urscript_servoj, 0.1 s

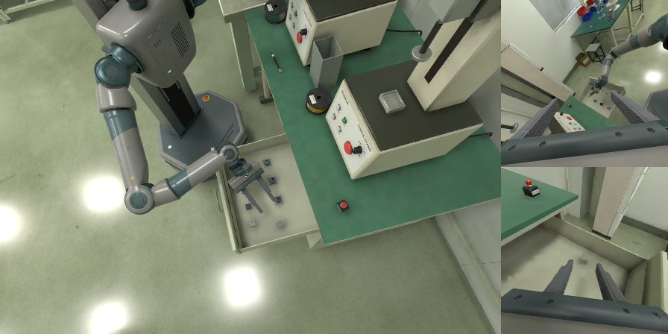R joints 51 46 -67 116 -165 88 82, 691 -303 679, 71 -25 -66, -34 -94 -1, 56. L joints 101 43 -36 106 -64 88 -22, 494 130 1242, 25 -79 -57, -91 1 -41, 128. Torso joints 510. Camera 879 -504 1721, -28 27 -92, 85 51 -11
servoj([0.8981, 0.8007, -1.1755, 2.0230, -2.8748, 1.5376, 1.4345]) # right
rq_move(144) # right
servoj([1.7565, 0.7539, -0.6356, 1.8523, -1.1140, 1.5329, -0.3790]) # left
rq_move(0) # left
set_torso([0.510])

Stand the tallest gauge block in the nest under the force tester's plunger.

servoj([0.9435, 0.7895, -1.2476, 1.9865, -2.8598, 1.5373, 1.4864]) # right
servoj([1.7568, 0.7547, -0.6347, 1.8532, -1.1126, 1.5328, -0.3785]) # left
